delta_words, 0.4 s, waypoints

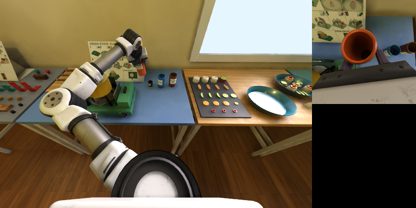R -109 349 642, -2 80 59, 97 -13 20, 57. Base. Head 0 50. Camera 567, 0 77 64, 100 0 0

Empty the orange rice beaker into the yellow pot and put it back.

R right 65 down 64 away 86 tipaway 4 cw 14 tipleft 5 close 6 B500500500
